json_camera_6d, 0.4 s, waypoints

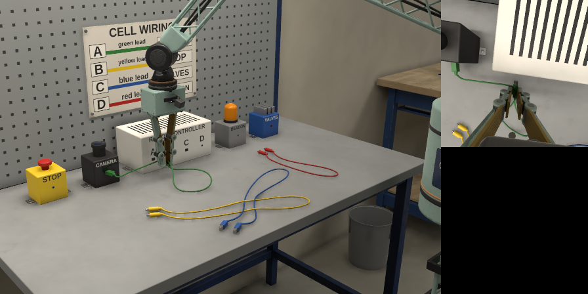R -180 40 1788, 0 94 34, 75 -22 62, 14. Base. Camera 711, 0 -94 -34
{"arm": {"position": [-0.180, 0.040, 1.788], "rotation": [-0.660, -0.256, 0.706, 0.751, -0.220, 0.623], "gripper": 0.014}, "base": [0.000, 0.000, 0.000]}

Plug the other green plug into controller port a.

{"arm": {"position": [-0.184, 0.040, 1.791], "rotation": [-0.660, -0.258, 0.706, 0.752, -0.221, 0.622], "gripper": 0.008}, "base": [0.000, 0.000, 0.000]}
